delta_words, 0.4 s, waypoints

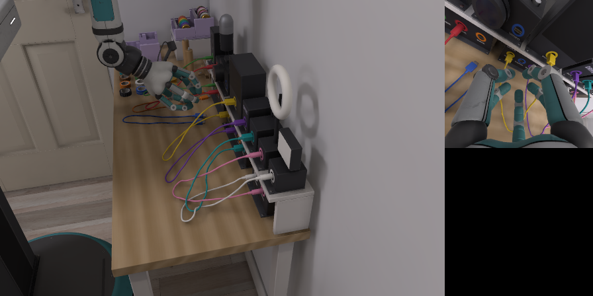R -99 540 969, 78 62 11, -7 25 -97, 33, tips 0 -25 147, 23 -8 146, 15 20 146, -14 20 147, -23 -7 147. Base. Camera 682, -1 60 80, 100 2 0

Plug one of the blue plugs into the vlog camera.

R left 41 down 73 away 80 tipnear 2 cw 8 tipleft 15 open 1t500500500i500500500m500500500r500500500l500500500 B500500500
